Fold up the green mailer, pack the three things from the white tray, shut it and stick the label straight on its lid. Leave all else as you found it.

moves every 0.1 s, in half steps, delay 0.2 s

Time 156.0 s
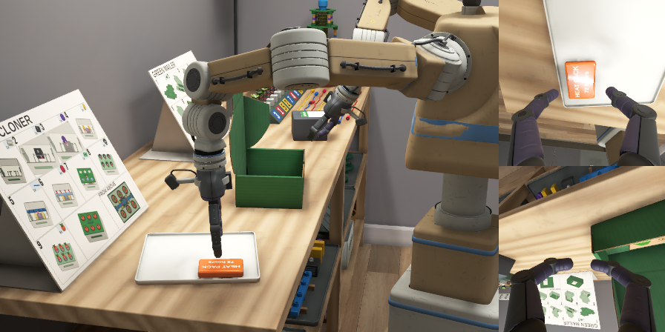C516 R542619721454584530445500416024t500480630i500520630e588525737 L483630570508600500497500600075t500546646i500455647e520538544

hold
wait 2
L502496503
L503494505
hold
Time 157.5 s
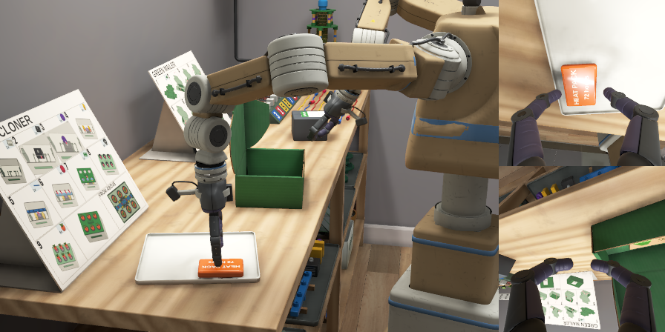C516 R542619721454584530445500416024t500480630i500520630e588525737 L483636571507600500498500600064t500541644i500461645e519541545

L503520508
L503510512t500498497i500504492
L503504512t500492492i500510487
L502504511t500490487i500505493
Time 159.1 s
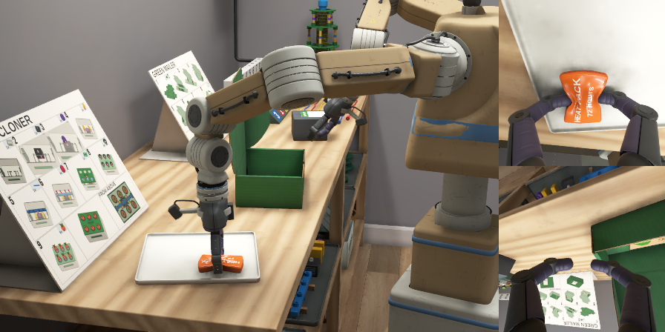C516 R542619721454584530445500416024t500480630i500520630e588525737 L483645574507600501498500600033t500528630i500478627e517546548

hold
Lt500494499i500508499
Lt500493499i500508499
Li500509498
L503498501t500493498i500509498
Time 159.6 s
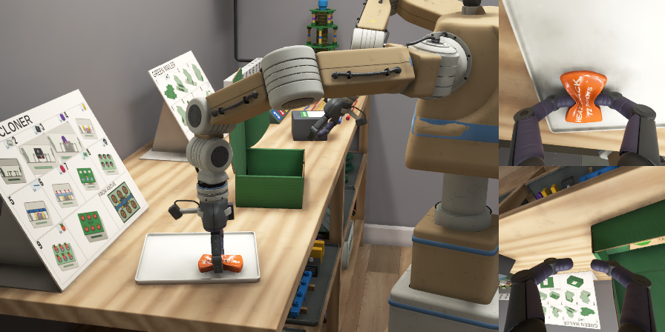C516 R542619721454584530445500416024t500480630i500520630e588525737 L484645574507600500498500600022t500522628i500484627e517546548

L503490501t500493498i500509498
L503480501t500493498i500509498
L503464501t500493498
L503450501t500493498i500510497
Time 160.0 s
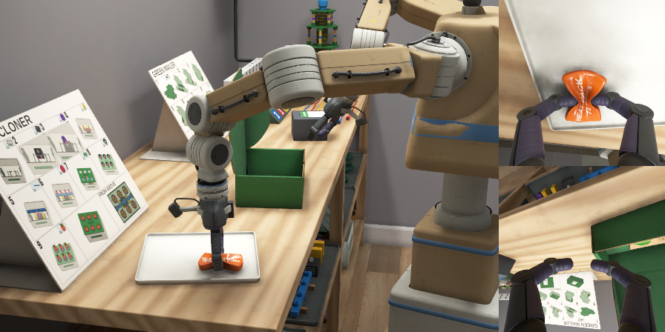C516 R542619721454584530445500416024t500480630i500520630e588525737 L484644574507600500499500600017t500519628i500486628e517546548

L504450499
L504456499t500494498i500508496
L503472501t500496499i500506497
Li500505498
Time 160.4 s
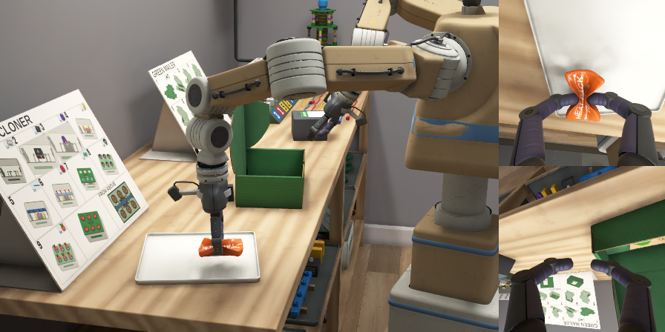C516 R542619721454584530445500416024t500480630i500520630e588525737 L484635574507600500498500600014t500517629i500487630e519542545

Lt500502502i500494503
Li500492503
hold
hold
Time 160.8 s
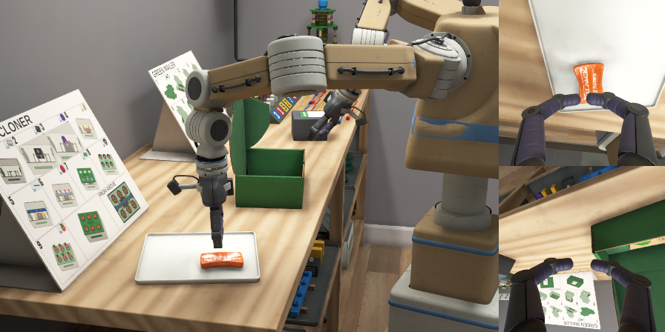C516 R542619721454584530445500416024t500480630i500520630e588525737 L483633574507600500498500600010t500515629i500489629e519541545

hold
L504498502t500508500i500492500
L503498505t500517502i500481504
L504500507499498503500t500517504
L504500507
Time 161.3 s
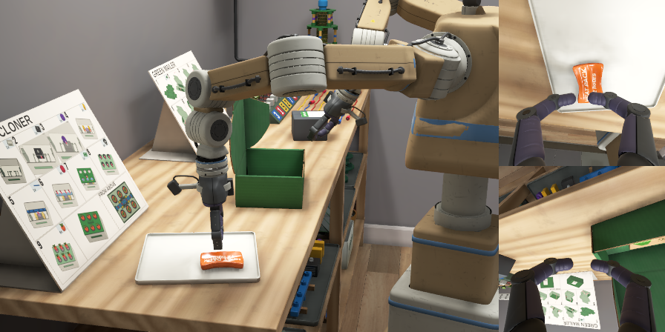C516 R542619721454584530445500416024t500480630i500520630e588525737 L484633574507600500498500600019t500518630i500483630e519541545

L505500504
L504500507500498500500
L504500507501498502500
L504500507
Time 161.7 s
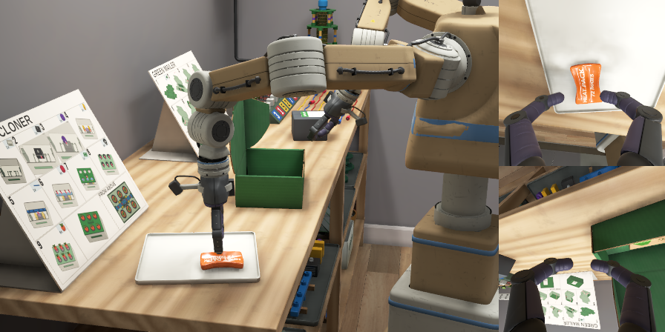C516 R542619721454584530445500416024t500480630i500520630e588525737 L484634575506600500498500600053t500535634i500466634e519542545

L504502507499498503500
L504502507
L504500507
L504500507
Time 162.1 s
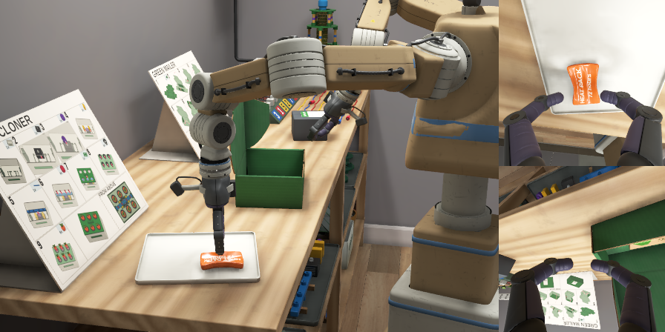C516 R542619721454584530445500416024t500480630i500520630e588525737 L484635577505600500496500600053t500535634i500466634e519542545

L503500505501498502500
L505504504
L505520504
L503534505498500501500
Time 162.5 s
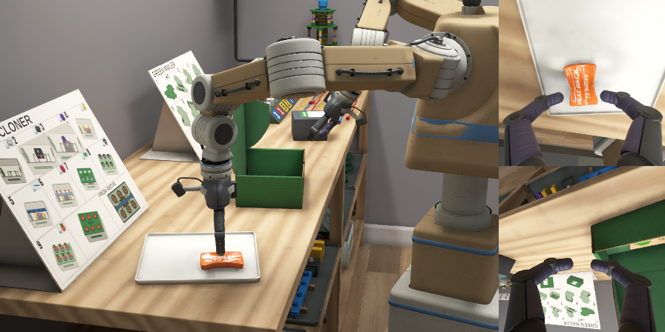C516 R542619721454584530445500416024t500480630i500520630e588525737 L484636578504600500495500600053t500535634i500466634e519542546

L502532503
L503524501t500498497i500504496
L503516501t500498498i500502499
L503510501t500495498i500506499
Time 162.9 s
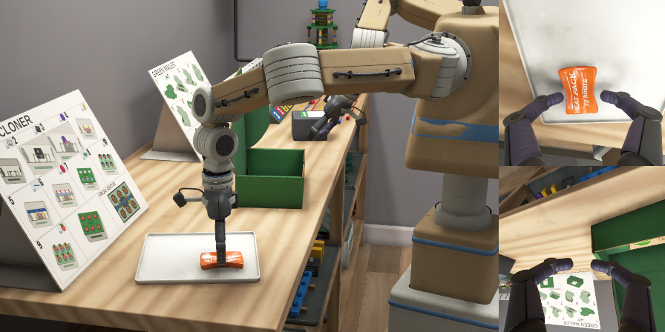C516 R542619721454584530445500416024t500480630i500520630e588525737 L484642578504600500495500600053t500535634i500465634e517545548

L503504501t500491498i500509498
L503502501t500490498i500510498
Lt500493499i500507499
Lt500494500i500505500
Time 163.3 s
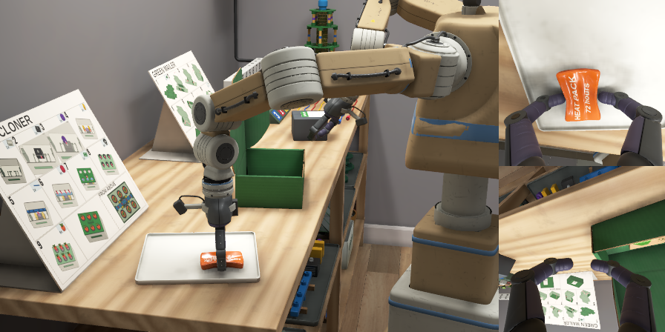C516 R542619721454584530445500416024t500480630i500520630e588525737 L484645578504600500495500600042t500529631i500471632e517547548

Lt500497500i500505500
Li500505500
Lt500498500i500501500
Lt500500499i500504499
Lt500496498i500509497
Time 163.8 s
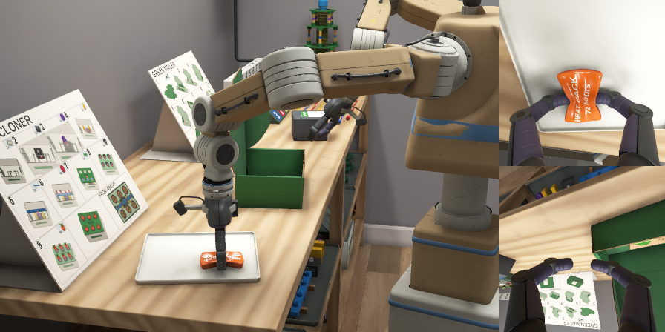C516 R542619721454584530445500416024t500480630i500520630e588525737 L484645578503600500495500600029t500523631i500477631e517547548

Lt500493496i500513494
Li500513494
Lt500493497i500511496
hold
Lt500495499
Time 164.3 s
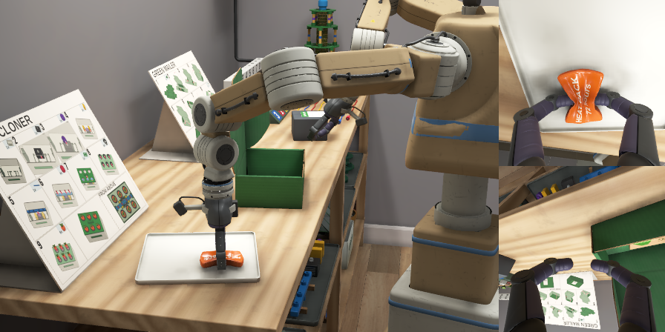C516 R542619721454584530445500416024t500480630i500520630e588525737 L484645578503600500495500600020t500520628i500483628e517547548

Lt500495499i500509497
Lt500494499i500509497
L503492501i500509497
L503488501t500494499i500509497
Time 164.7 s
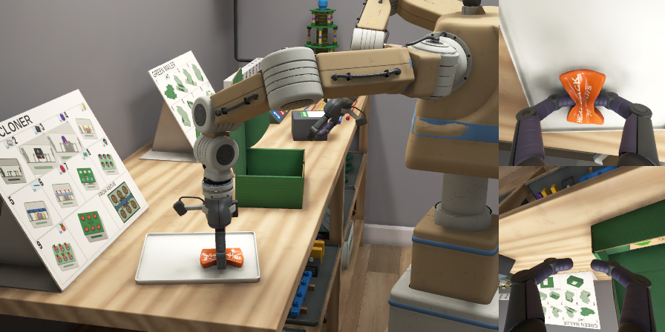C516 R542619721454584530445500416024t500480630i500520630e588525737 L484646578503600500495500600016t500517628i500485628e517547548

L503484501
L503480501t500496499i500508497
L504476502t500497500i500506498
L504472502t500498500i500505498
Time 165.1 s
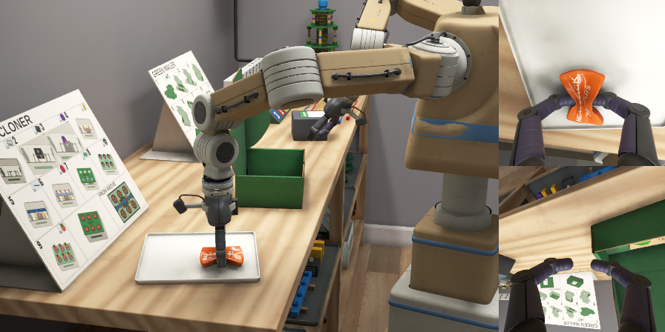C516 R542619721454584530445500416024t500480630i500520630e588525737 L484644578503600500495500600014t500516628i500486630e517546548

L503470501t500498500i500504498
L504472499t500498500
L503482501t500499500i500504499
L503492501i500504499
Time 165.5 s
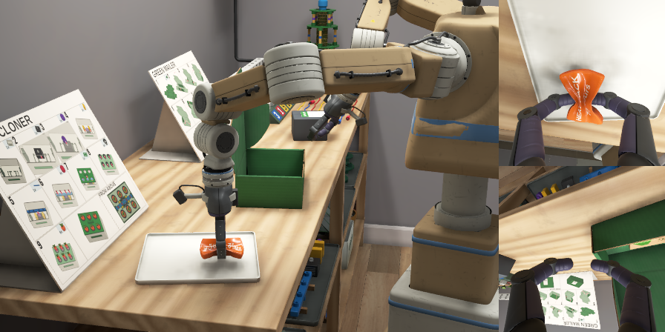C516 R542619721454584530445500416024t500480630i500520630e588525737 L484639578503600500495500600016t500516630i500484631e518544546

Li500503498
Li500504498
L504494502i500504498
L506484505t500499499i500504498
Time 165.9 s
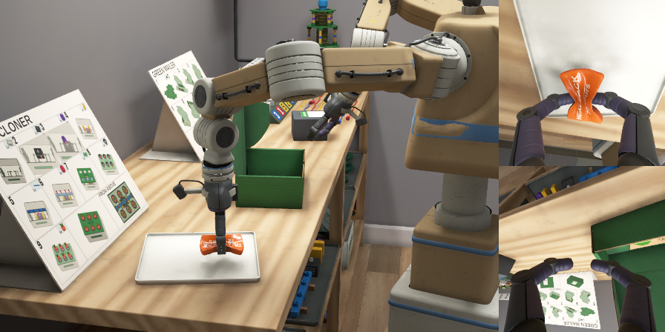C516 R542619721454584530445500416024t500480630i500520630e588525737 L484637578503600500495500600019t500518630i500482632e518543546

L508472512t500498499
L513452520500498500500i500505498
L520434533500494500500t500497499i500506497
L528436551502478499500t500496499e495464521
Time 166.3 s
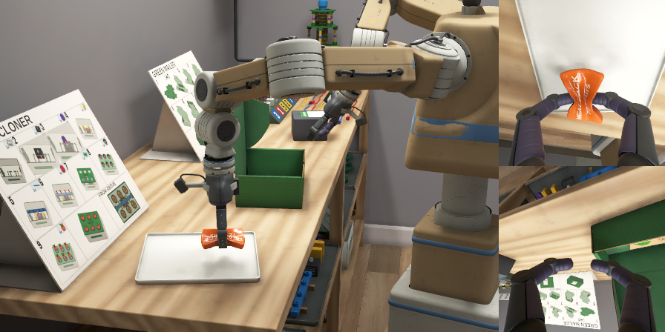C516 R542619721454584530445500416024t500480630i500520630e588525737 L485633580503600500495500600019t500518630i500482632e519542546

L534450568503460498500e492462527
L537470576505446497500t500497499
L538484581507438496500
L539490582507436496500
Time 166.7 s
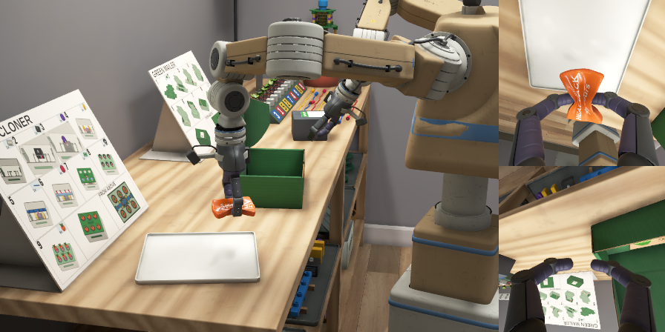C516 R542619721454584530445500416024t500480630i500520630e588525737 L491622592503600503473498596018t500517630i500483632e518535549

L540490584507436496500t500498499
L541490581507436496500
L541490581507434496500i500505498
L540490584507434496500
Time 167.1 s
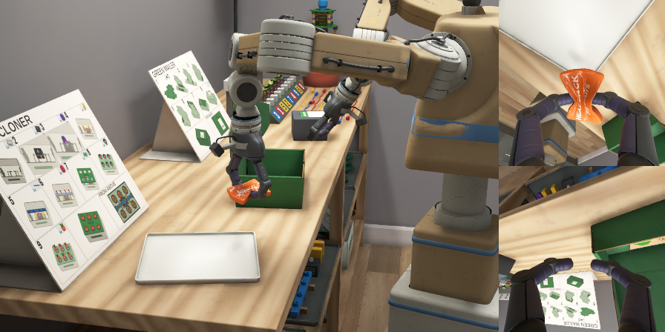C516 R542619721454584530445500416024t500480630i500520630e588525737 L499620611503600509432496573018t500517630i500483632e515535556

L540490587507436496500e486494561
L535490595505442497500e486494575
L532492604505448497500e489496590
L524496607503464498500
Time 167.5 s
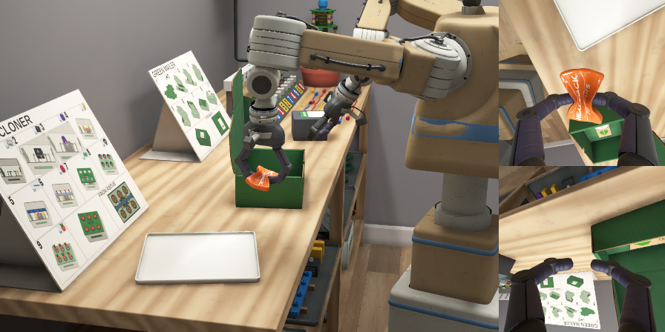C516 R542619721454584530445500416024t500480630i500520630e588525737 L507618630500599514406495533018t500517630i500483632e512534567

L515498608502480499500
L510500607
L508502608503498501500
L507502606
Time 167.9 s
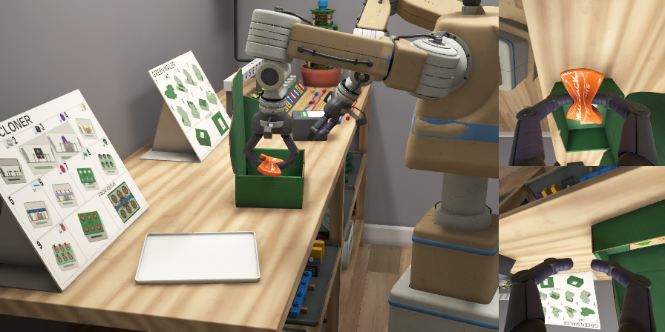C516 R542619721454584530445500416024t500480630i500520630e588525737 L510619654499599515401497510018t500517630i500483632e510534589

L504500606
L504502606
L506502602
L504500577
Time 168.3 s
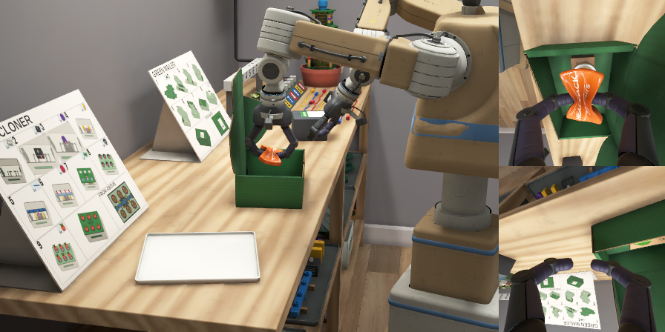C516 R542619721454584530445500416024t500480630i500520630e588525737 L511620678499599515401497510018t500517630i500483632e516536613

L502498552
L499496523
hold
hold
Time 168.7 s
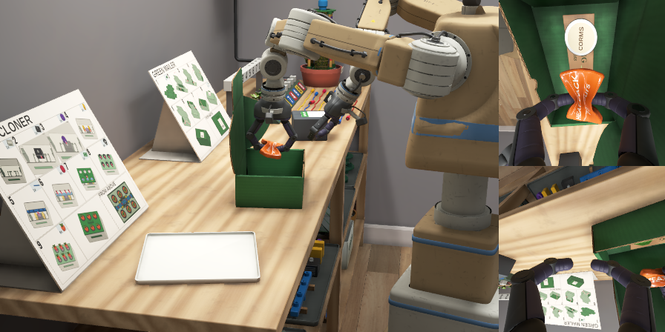C516 R542619721454584530445500416024t500480630i500520630e588525737 L512620694499599515401497510018t500517630i500483632e528538631

hold
hold
L503498498
L502508496
L501528494
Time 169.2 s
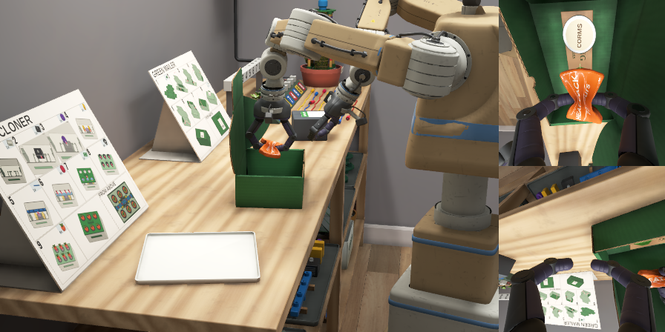C516 R542619721454584530445500416024t500480630i500520630e588525737 L512620694498599516401497510018t500517630i500483632e529539632

L501546494
L502560496
L502560496
L501546497
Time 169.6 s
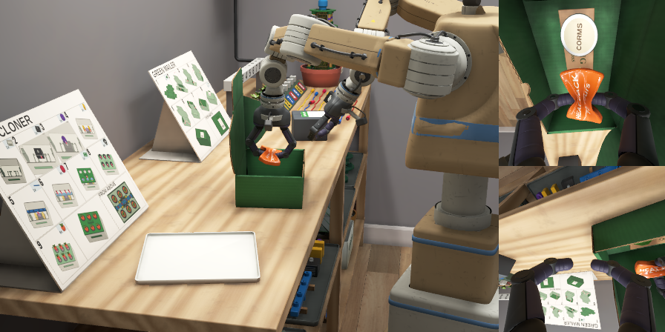C516 R542619721454584530445500416024t500480630i500520630e588525737 L512626693498599516401497510018t500517630i500483632e529542632

L502532496
L502520496
L501508497t500501500i500503499
L503502498t500507502i500495501
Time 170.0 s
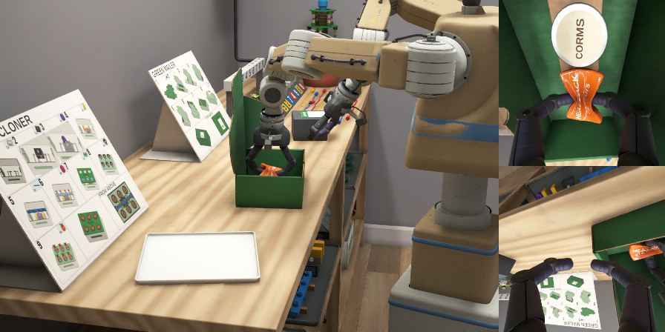C516 R542619721454584530445500416024t500480630i500520630e588525737 L512638693498599516401497510018t500517630i500483632e530550633

Lt500515504i500486503
Lt500515503i500483503
Lt500513502i500483503
Li500484503
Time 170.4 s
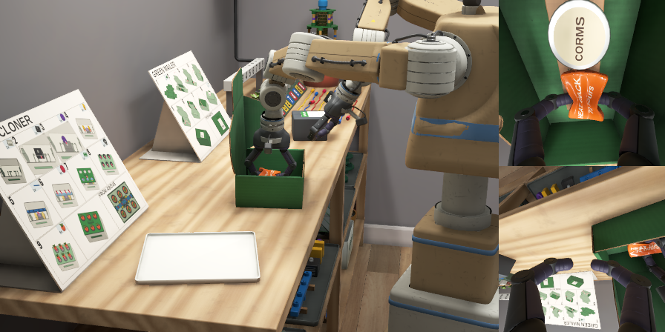C516 R542619721454584530445500416024t500480630i500520630e588525737 L511639694498599516401496510029t500525632i500479632e530551634

Lt500502500i500485503
Lt500499500i500486503
L507496496t500498500
L504480495i500502500
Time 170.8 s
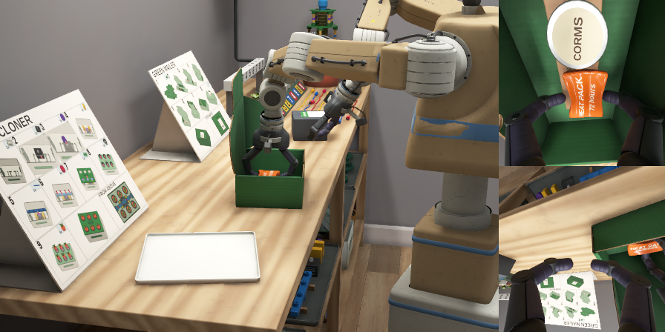C516 R542619721454584530445500416024t500480630i500520630e588525737 L511639694498599516401497510053t500538634i500468632e530551634

L502462492i500507499
L503442491
L508428487
L518418483e488440479
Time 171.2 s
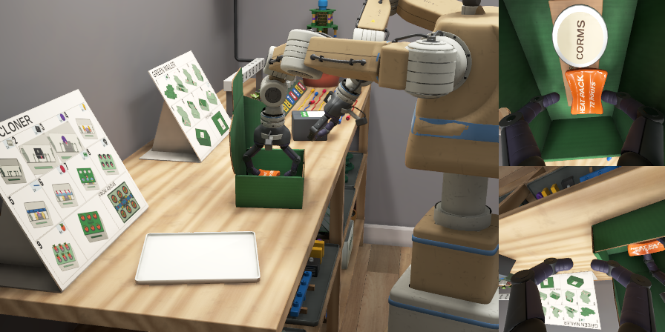C516 R542619721454584530445500416024t500480630i500520630e588525737 L512635693498599516401496510058t500536634i500461635e529548632

L521424481e491448480
L522436483e497458485
L517458489e500476493
L508480494
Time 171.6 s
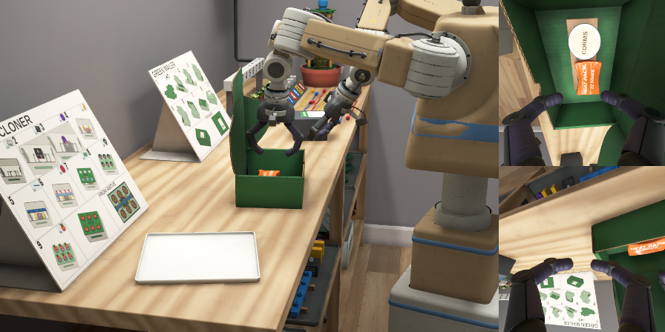C516 R542619721454584530445500416024t500480630i500520630e588525737 L514619690498599516401496510055t500536634i500464634e525537627

hold
hold
hold
hold
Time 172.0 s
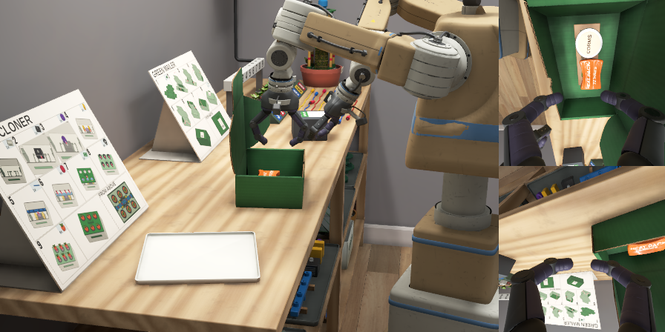C516 R542619721454584530445500416024t500480630i500520630e588525737 L516614689498599516401496510055t500536634i500464634e525533626

L502498496
L503500493
hold
hold
hold
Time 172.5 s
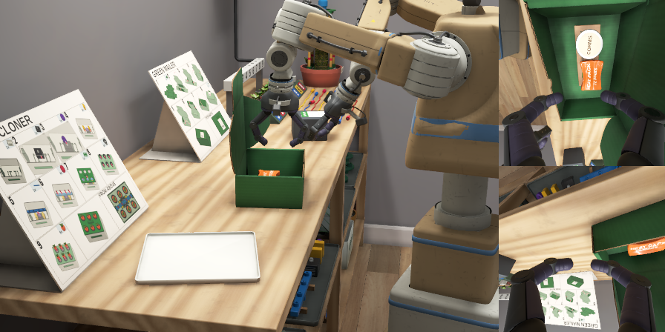C516 R542619721454584530445500416024t500480630i500520630e588525737 L516614689498599516401497510055t500536634i500464634e525533625

Lt500502502i500499502
Lt500509508i500490508
Lt500520512i500476512
Lt500531510i500468510
Lt500526504i500473504
hold
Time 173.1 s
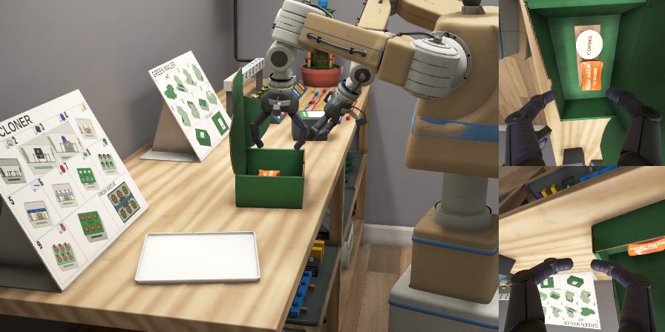C516 R542619721454584530445500416024t500480630i500520630e588525737 L516614689498599516401497510087t500551645i500447645e525533625

Lt500508499
hold
hold
hold
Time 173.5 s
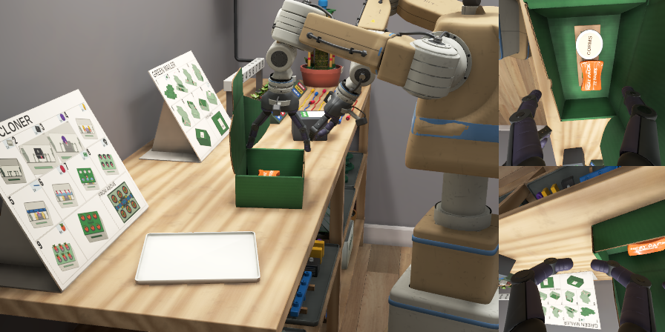C516 R542619721454584530445500416024t500480630i500520630e588525737 L516614689498599516401497510126t500574646i500426646e525533625

L503494486500520510500t500488500i500512500
L503490476497540521500
L502488467496554529500t500490499i500511500
L501488463495566532500t500493499i500511499
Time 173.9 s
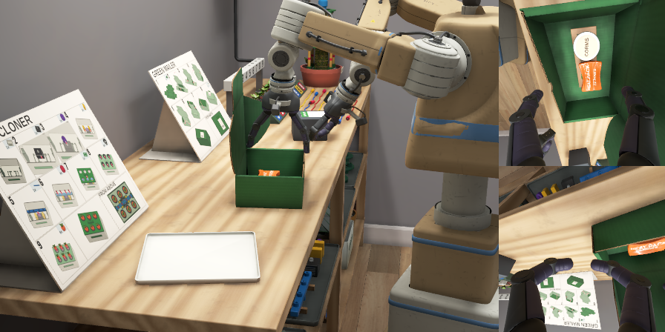C516 R542619721454584530445500416024t500480630i500520630e588525737 L516614687495599516402491520119t500568647i500433647e524532624

L502488460494570533500t500494500i500512500
L501486458495570535500t500494500i500512500
L499488460495568535500t500494500i500513500
L498488458495570535500t500493500i500512500
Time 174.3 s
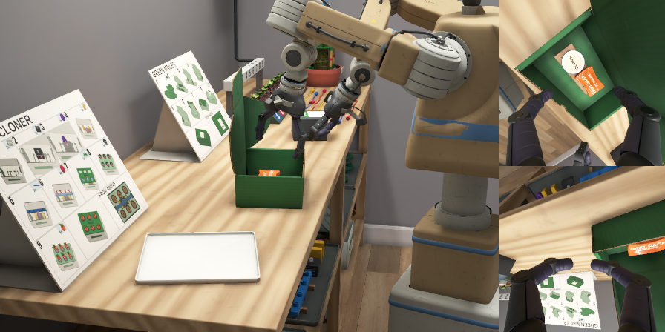C516 R542619721454584530445500416024t500480630i500520630e588525737 L516612679479596519429472564094t500558646i500447646e522526618

L496490459495570535500t500492500i500505500e489476455
L495490460494568533500t500492500i500505500
L492490460495570535500t500492500i500504500
L492492460495570535500t500492500
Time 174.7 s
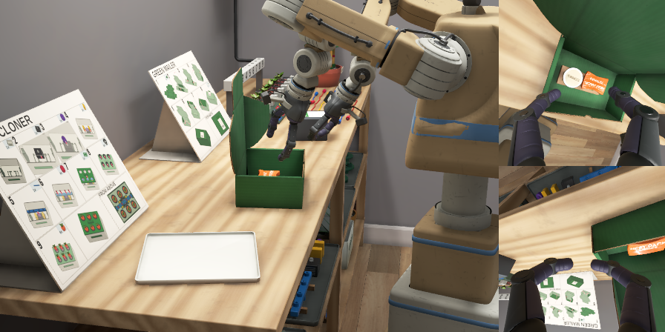C516 R542619721454584530445500416024t500480630i500520630e588525737 L514609671467589530480462590074t500549646i500458647e520520609

L490492461495570535500t500501500i500505500
L487490460495570535500t500490499i500519497
L486492461495570535500t500496500i500505500
L487492463495570535500t500487498i500512498e488540380
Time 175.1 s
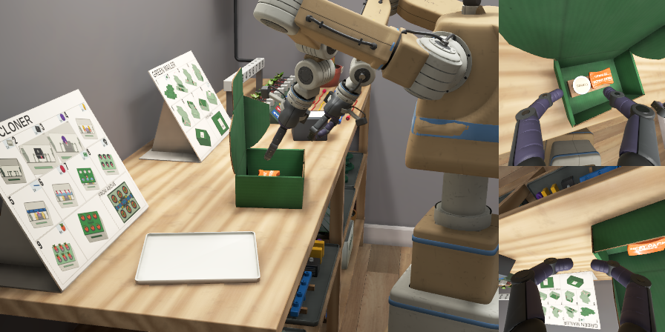C516 R542619721454584530445500416024t500480630i500520630e588525737 L512608663464581546539469586063t500543646i500463647e515520594

L486492461495570535500t500501500i500490501e501544376
L487492463496568534500i500490501e512542386
L490492471496558529500e515534412
L492492481497542521500
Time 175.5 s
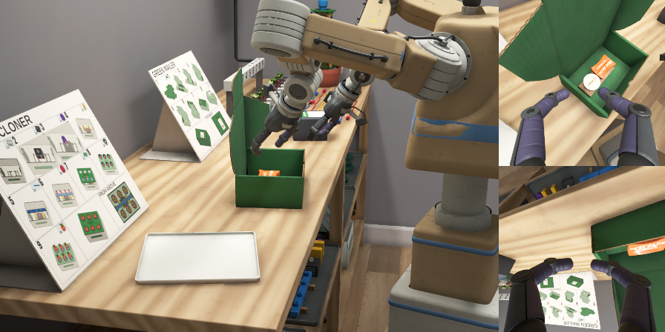C516 R542619721454584530445500416024t500480630i500520630e588525737 L508606654472575560583488555049t500535645i500470646e513528568

L497496492498522511500
hold
hold
hold
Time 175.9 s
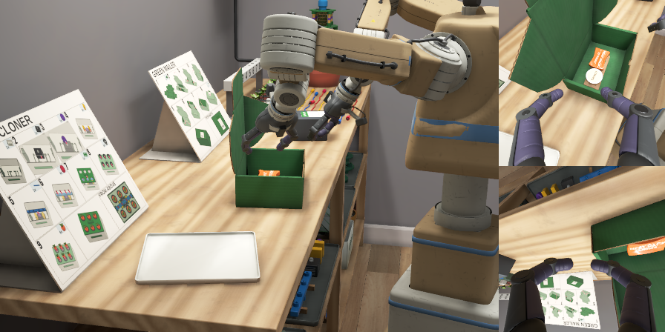C516 R542619721454584530445500416024t500480630i500520630e588525737 L507606651478573565595500531059t500538646i500462647e516533554

hold
hold
hold
L504496502
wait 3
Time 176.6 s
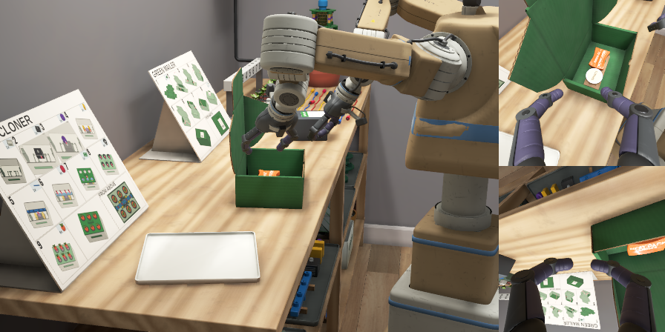C516 R542619721454584530445500416024t500480630i500520630e588525737 L507606651478573565595500531060t500538646i500462647e516533554

B501497504
B503489516
B506479532
B509469547
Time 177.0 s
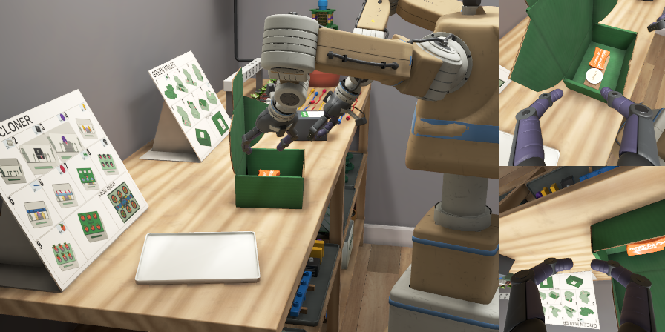C516 R542619721454584530446500416024t500480630i500520630e588525737 L507606650478573565595500532060t500538646i500462647e516533554

B511461559
L502498503 B513457565
B513457565
B512459562
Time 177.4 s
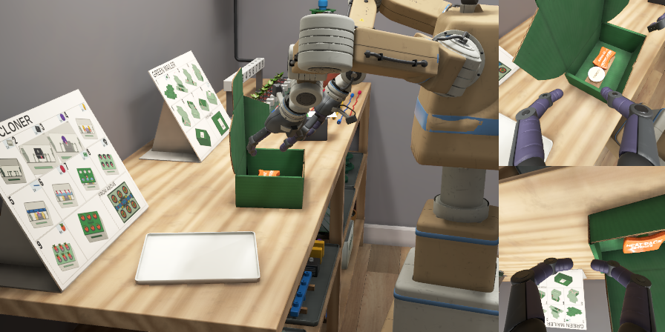C516 R533619723450584522460500408024t500480630i500520630e578525746 L510606648468573560588500547060t500538646i500462647e531533555

B510464554
B508473540
B505483526
hold
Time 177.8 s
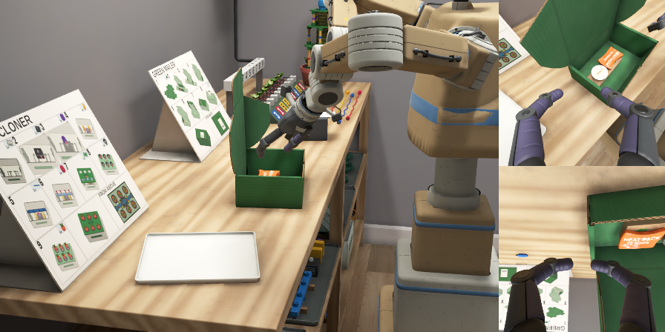C516 R523619724447584513476500403024t500480630i500520630e562525753 L513606646458573554579500561060t500538646i500462647e552533557

hold
R505500487500494500500t500498500i500502500 L490498490t500498500i500502500 B500500500
R505506482500488500500 L474498486t500495500i500505500
R500520483500486500500 L463496484
